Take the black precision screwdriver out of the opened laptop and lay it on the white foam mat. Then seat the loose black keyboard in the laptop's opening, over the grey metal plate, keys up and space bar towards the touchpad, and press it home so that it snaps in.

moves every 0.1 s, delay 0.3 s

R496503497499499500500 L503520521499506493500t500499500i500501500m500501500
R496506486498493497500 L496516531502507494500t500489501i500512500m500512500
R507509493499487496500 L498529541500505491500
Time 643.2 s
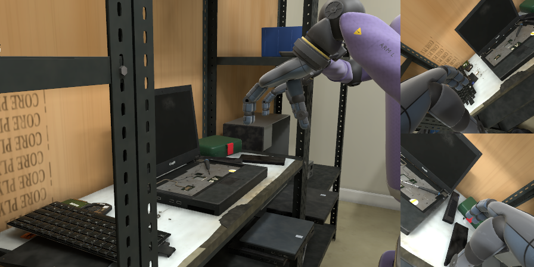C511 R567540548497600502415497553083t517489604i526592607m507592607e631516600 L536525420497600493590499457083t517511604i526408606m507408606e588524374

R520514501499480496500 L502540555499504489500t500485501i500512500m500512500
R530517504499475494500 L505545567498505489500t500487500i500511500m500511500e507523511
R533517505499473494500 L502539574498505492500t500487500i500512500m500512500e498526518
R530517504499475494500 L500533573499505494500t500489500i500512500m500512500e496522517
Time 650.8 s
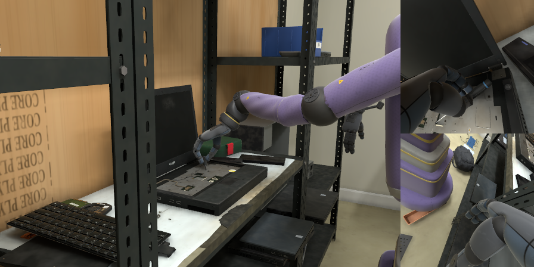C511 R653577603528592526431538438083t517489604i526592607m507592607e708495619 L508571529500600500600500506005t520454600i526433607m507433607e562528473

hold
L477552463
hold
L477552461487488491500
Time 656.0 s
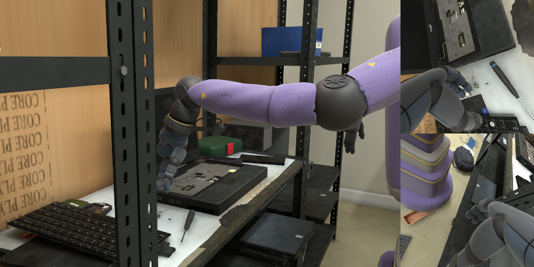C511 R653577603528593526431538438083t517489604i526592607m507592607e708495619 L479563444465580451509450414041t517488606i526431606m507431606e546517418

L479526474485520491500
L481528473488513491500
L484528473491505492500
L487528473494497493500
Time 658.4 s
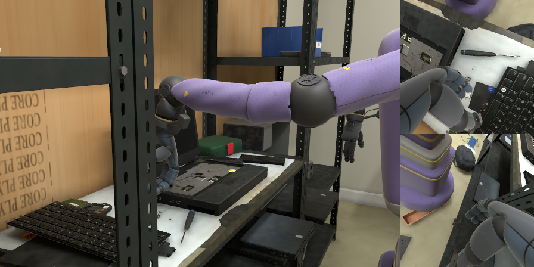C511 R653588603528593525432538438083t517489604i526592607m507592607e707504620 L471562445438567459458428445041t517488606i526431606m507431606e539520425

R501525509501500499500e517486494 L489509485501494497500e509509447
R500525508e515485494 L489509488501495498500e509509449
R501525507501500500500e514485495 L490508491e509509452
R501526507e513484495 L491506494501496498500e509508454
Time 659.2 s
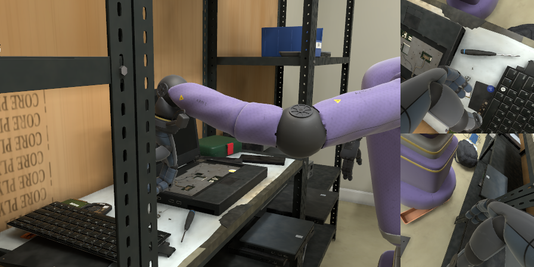C511 R653606603528592526432538438083t517489604i526592607m507592607e705518622 L471562445438567459458428445041t517488606i526431606m507431606e534533419

R501523508e507481496 L494503501501500499500e509507460
R500523507e505481496 L495501502501500500500e509506461
R500523508e504480496 Le509507462
R500522508e503479496 Le508507464
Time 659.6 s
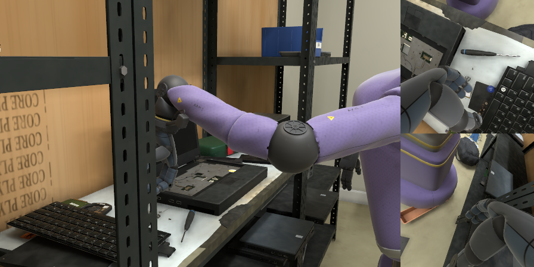C511 R653616603528593526432538438083t517489604i526592607m507592607e703525623 L471562445438567460458428445041t517488606i526431606m507431606e531539417

R501521508e502478496 Le508507465
R501520508e501476496 Le508507466
R500518508e500475496 Le508506467
R500516507e500474495 Le509504468
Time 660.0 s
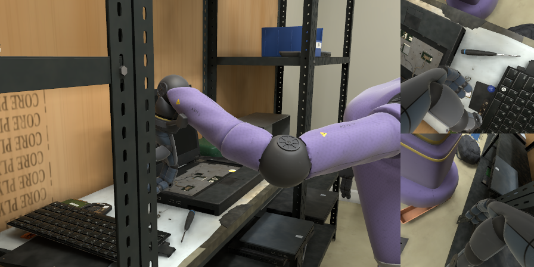C511 R653624603528593525431538438083t517489604i526592607m507592607e700530625 L471562445438567460458428445041t517488606i526431606m507431606e528545417

R500515507501500499500e500474495 L496501501e511502468
R500513507e500473495 Le512500469
R500511507500501499500e500473494 L496502501e512499469
R500509507e501472494 Le512498470
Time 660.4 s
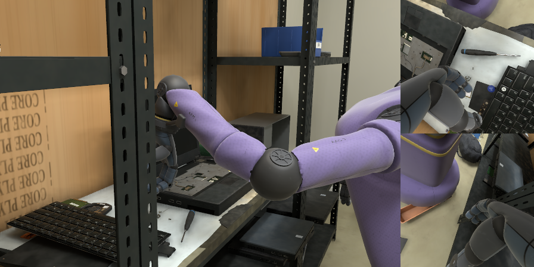C511 R653630603528592526431538438083t517489604i526592607m507592607e697533626 L471562445438567460458428445041t517488606i526431606m507431606e525551417

R499507507e501470494
R500505507e500468494 L496503500
Re502469493
R499503506 L496502501
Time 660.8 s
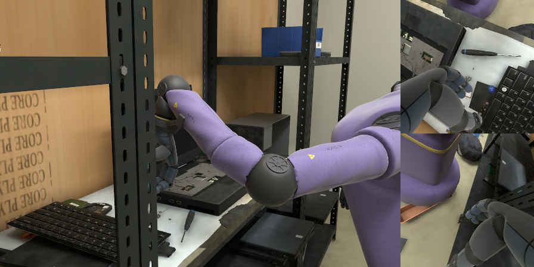C511 R653633603528592526431538438083t517489604i526592607m507592607e695535627 L471562445438567460458428445041t517488606i526431606m507431606e524553417

hold
L495502501
hold
L492503501t500496500i500505500m500505500
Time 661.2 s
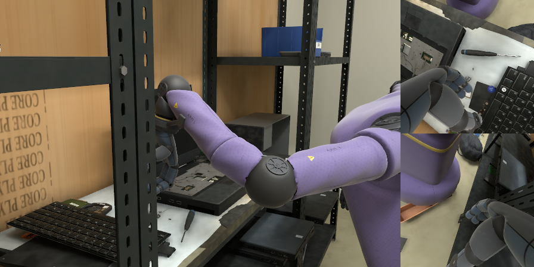C511 R653634603528592526431538438083t517489604i526592607m507592607e695535627 L471562445438567460458428445041t517488606i526431606m507431606e524553417

L481506501e512488474
L469510500t500496500e507486481
L459513499t500495499i500503499
L456514500500499500500t500499500i500501500
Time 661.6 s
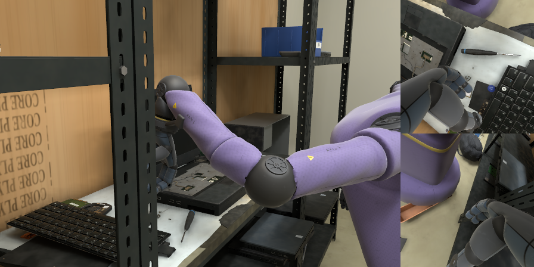C511 R653634603528592526431538438083t517489604i526592607m507592607e695535628 L468563445438567460458428445035t517485606i526435607m507435607e523552418

L461512499500498500500
L472509498t500501500
R500502507 L484505499501499500500
hold
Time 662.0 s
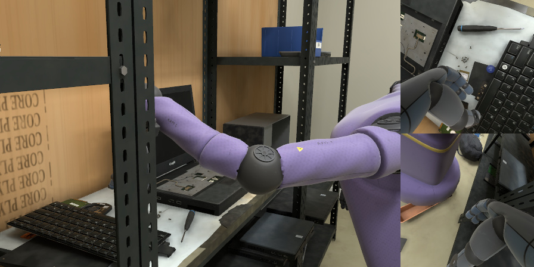C511 R653634603528592526431538438083t517489604i526592607m507592607e695535628 L453568445439567458458428445031t517483606i526437606m507437606e520550428

hold
hold
L495507502501501500500
L495513503
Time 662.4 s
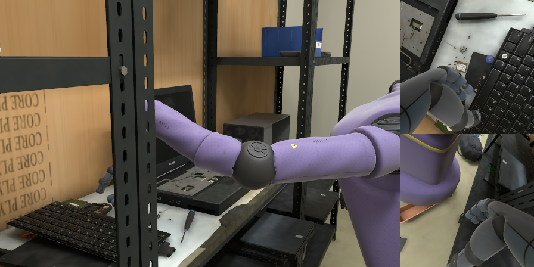C511 R653634603528592526431538438083t517489604i526592607m507592607e695534627 L450569444439567458459428444031t517483605i526437606m507437606e519549430

L494516501500501501500
L492518499
L492516499
L493514500
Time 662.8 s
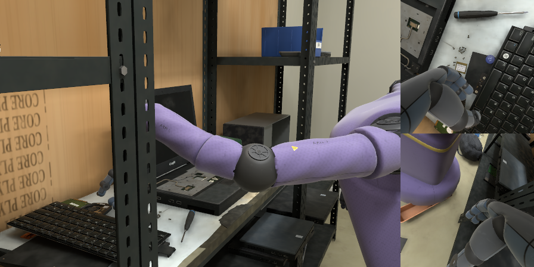C511 R653634603528592526431538438083t517489604i526592607m507592607e695534627 L450572444438567459459428445031t517483605i526437606m507437606e520551429

L493511501
L493509501
hold
L495504501
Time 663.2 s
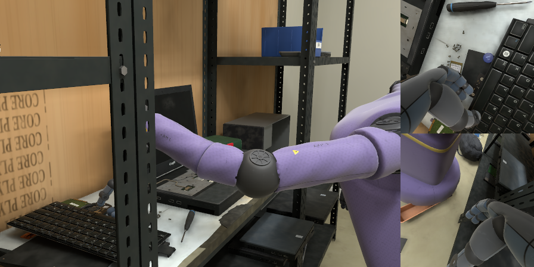C511 R653634603528592526431538438083t517489604i526592607m507592607e695534627 L450577444437566459459427445031t517483605i526437606m507437606e520554428

hold
Li500499500
L494503501
Li500498500
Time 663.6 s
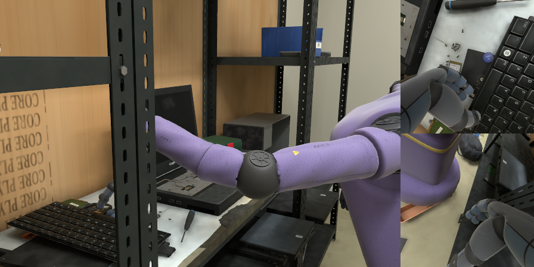C511 R653634603528592526431538438083t517489604i526592607m507592607e695534627 L450578444437566459459427445030t517483605i526438606m507438606e520554428

L493501499
L493499497i500498501
L492499496i500498501
L492501496i500499500
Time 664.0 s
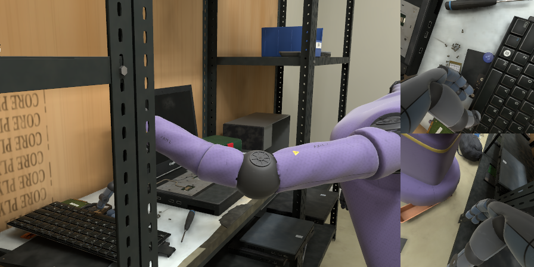C511 R653634603528592526431538438083t517489604i526592607m507592607e695534627 L450578444438566459459427445030t517483605i526437606m507437606e520554428

L492502497i500501500
L493501497i500501500
hold
hold
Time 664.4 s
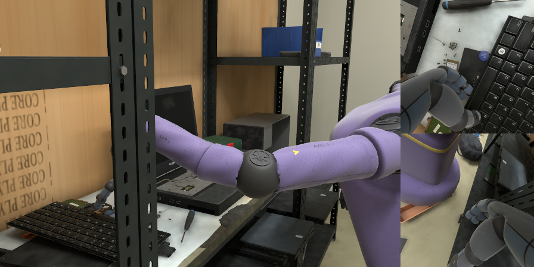C511 R653634603528592526431538438083t517489604i526592607m507592607e695534627 L449577441438566459459427445031t517483605i526436607m507436607e520553428

L495500501501500501500
L496498501502499502500
L496496500502498504500
L497495499501497505500
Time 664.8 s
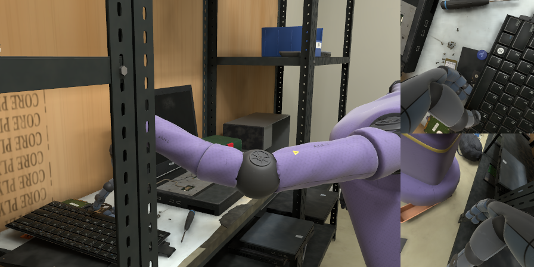C511 R653634603528592526431538438083t517489604i526592607m507592607e695534627 L448577441437566459460427445031t517483605i526436607m507436607e520553427

L497491498500496505500
L496487497500496505500
L495483496499495505500
L494482495497494505500
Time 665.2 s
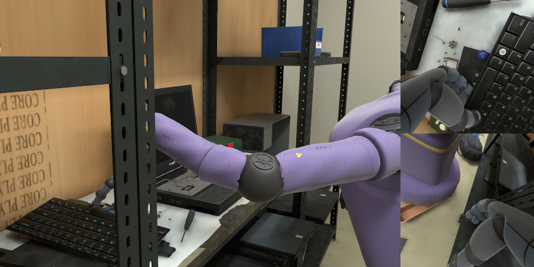C511 R653634603528592526431538438083t517489604i526592607m507592607e695534627 L449573440434562457467425443031t517483605i526436607m507436607e521553423

L494483493497494505500
L493484493497494506500
L493484491498494506500
L493487491499494505500
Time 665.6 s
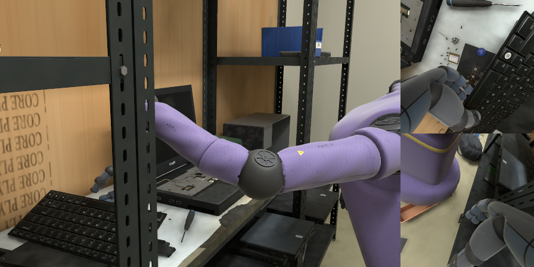C511 R653634603528592526431538439083t517489604i526592607m507592607e695534627 L448565437433555450478421443031t517483605i526436607m507436607e521551423

L494493494
hold
hold
L496502500
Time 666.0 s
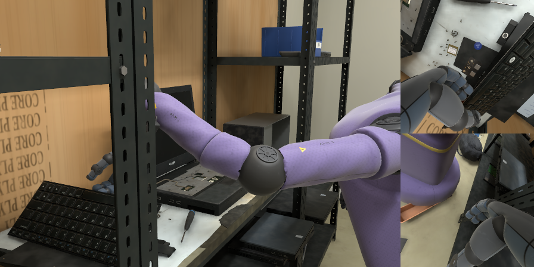C511 R653634603528592526431538439083t517489604i526592607m507592607e695534627 L447558433433549443488418444031t517483605i526436607m507436607e521549422

L495499496501499501500
L493494490502497503500
L491491486503496503500
L490490485503496503500
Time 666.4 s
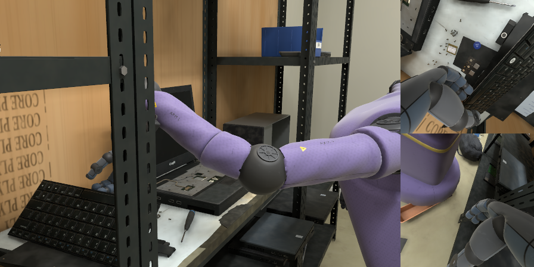C511 R653634603528592526431538438083t517489604i526592607m507592607e695534627 L447558432433548443489418444031t517483605i526436607m507436607e522549422

L490490485503495502500
L489491484503494501500
L489493484503495501500
L489495485504496501500
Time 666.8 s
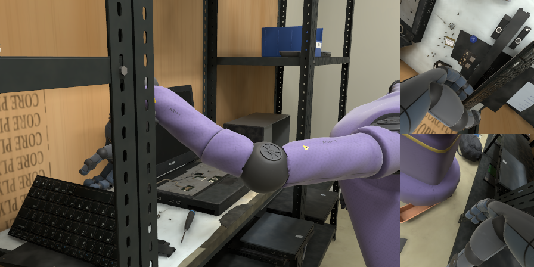C511 R653634603528592526431538438083t517489604i526592607m507592607e695534627 L445553426435548441496420440031t517483605i526436607m507436607e522546420

L490497486504497500500
L490498488504498500500
L491501491504500499500
L493505493505501499500
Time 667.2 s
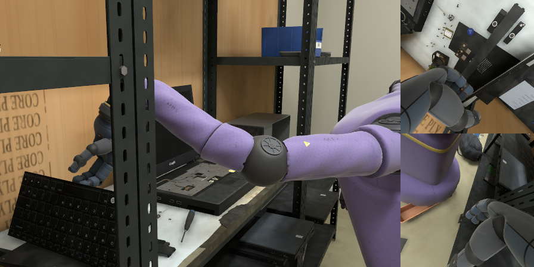C511 R653634603528592526431538438083t517489604i526592607m507592607e695534627 L442550419438550439501423436031t517483605i526436607m507436607e522544421

L494509495505502498500
L494511496505504497500
L494512497506504497500
L495511498506504497500
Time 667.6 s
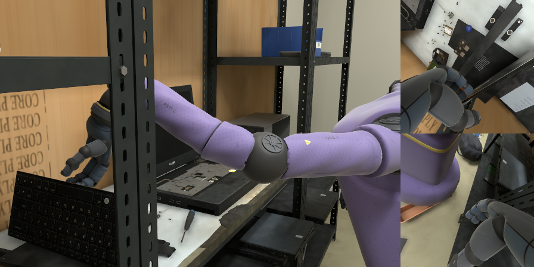C511 R653634603528592526431538439083t517489604i526592607m507592607e695534627 L441551415438554443499427431031t517483605i526436607m507436607e522543421

L496508501506507497500
L498505506507509496500
L500505510506510494500
L500506513505511493500
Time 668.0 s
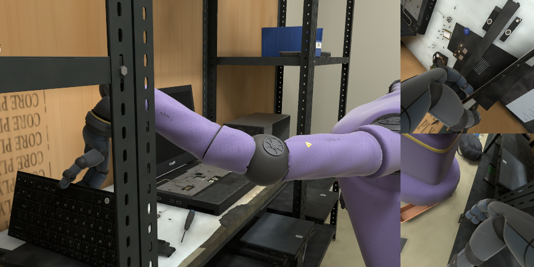C511 R653634603528592526431538439083t517489604i526592607m507592607e695534627 L440555415436561453490434426031t517483605i526436607m507436607e522543420

L500507514503511493500
L500508514502509494500
L498506509501505496500
hold
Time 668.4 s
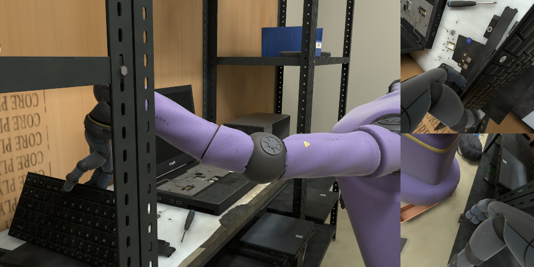C511 R653634603528592526431538439083t517489604i526592607m507592607e695534627 L442558420436570468472440425031t517483605i526436607m507436607e521542422

hold
hold
Lt500495500i500505500
hold
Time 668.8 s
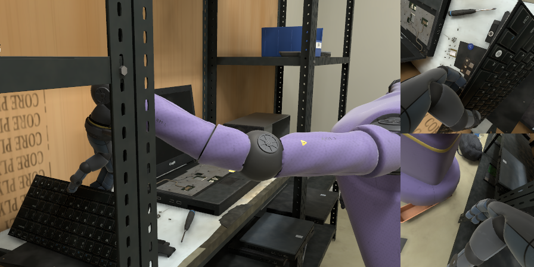C511 R653634603528592526431538439083t517489604i526592607m507592607e695534627 L443559422437572471467442426031t517483605i526436607m507436607e521542423

Li500505500
Lt500496500i500505500
Lt500497500i500505500
Lt500497500i500505500
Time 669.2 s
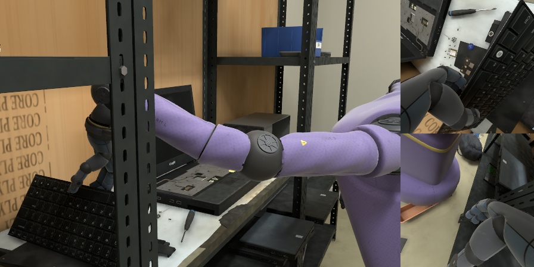C511 R653634603528592526431538439083t517489604i526592607m507592607e695534627 L443559422437572471467442426025t517479605i526438607m507438607e521542423

Lt500497500i500505500
Lt500497500i500505500
Lt500497500i500505500
Lt500497500i500501500
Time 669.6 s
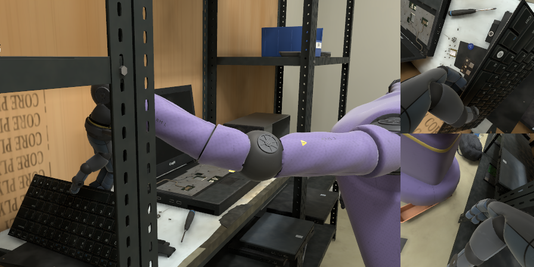C511 R653634603528592526431538439083t517489604i526592607m507592607e695534627 L443559422437572471467442426021t517475605i526439607m507439607e521542423

L496502501t500497500
Lt500497500
Lt499497500i500501500
Lt499497500i500501500
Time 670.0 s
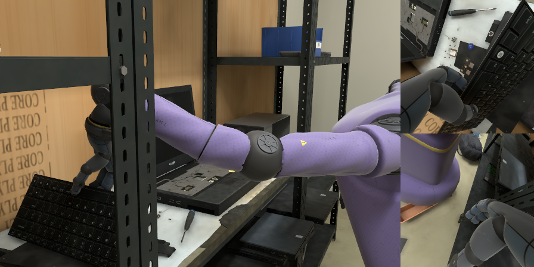C511 R653634603528592526431538439083t517489604i526592607m507592607e695534627 L443559422437572471467442426018t517472605i526439607m507439607e521542423

Lt500497500
Lt500497500i500501500
Lt500497500i500501500
Lt500497500
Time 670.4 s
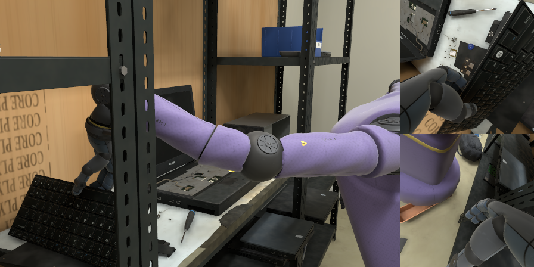C511 R653634603528592526431538439083t517489604i526592607m507592607e695534627 L443559422437572471467442426015t517469605i526438607m507438607e521542423

Lt500497500i500501500
Lt501495498i500506498m500503499
Lt502486493i500513496m500507498
Lt503477488i500519493m500511497
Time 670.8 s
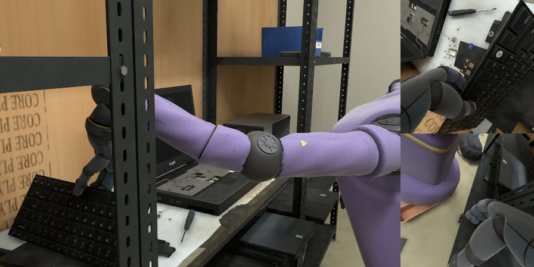C511 R653634603528592526431538439083t517489604i526592607m507592607e695534627 L443559422437572471467442426012t517465606i526438607m507438607e521542423

Lt503479487i500518492m500509497
Lt502481489i500517493m500508498
hold
L497500501t502482490
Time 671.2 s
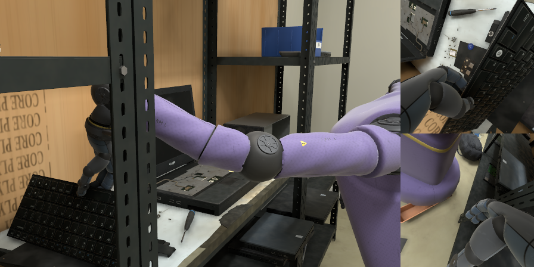C511 R653634603528592526431538439083t517489604i526592607m507592607e695534627 L443559422437572471467442426000t518458602i526443605m507443605e521542423

Li500517492m500508497
hold
hold
hold
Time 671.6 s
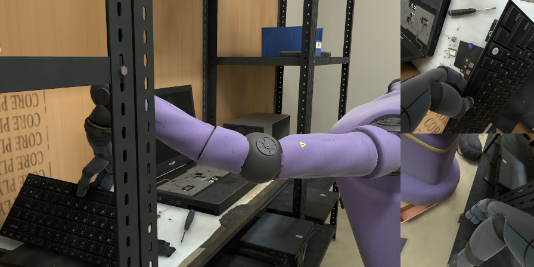C511 R653634603528592526431538439083t517489604i526592607m507592607e695533627 L442559422437572471467442426000t518458602i526444605m507444605e521542423

hold
hold
hold
hold
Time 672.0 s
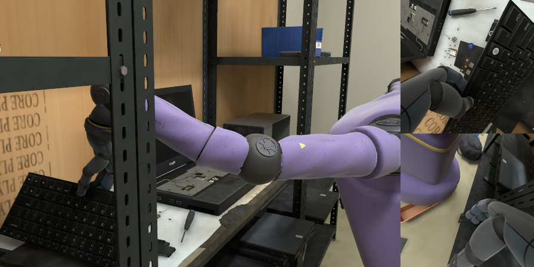C511 R653634603528592526431538439083t517489604i526592607m507592607e695533627 L442559422437572472467442426000t518458602i526444605m507444605e521542422

L502489504502502497500
L509477508503505495500
L520472512503509494500
L530474514502513495500e517496463
